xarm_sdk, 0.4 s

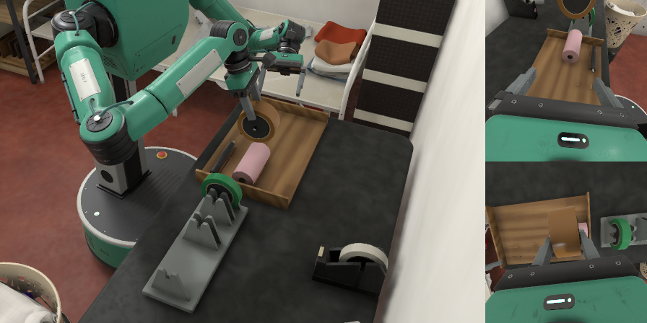R 551 -123 245, 34 8 -94, 21 -98 -1, 51. L 506 118 153, 26 -84 -47, -96 -25 -8, 110. Camera 1031 -1030 992, -36 64 -67, 86 51 3
right.set_servo_cartesian([551.5, -123.2, 245.5, -179.6, -20.3, 12.0])
right.set_gripper_position(395)
left.set_servo_cartesian([505.9, 117.7, 153.4, -170.8, -61.5, -83.4])
left.set_gripper_position(850)

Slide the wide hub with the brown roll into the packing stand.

right.set_servo_cartesian([548.2, -225.4, 245.7, -180.3, -19.6, 10.5])
right.set_gripper_position(320)
left.set_servo_cartesian([486.8, 76.9, 138.2, -172.7, -45.4, -81.8])
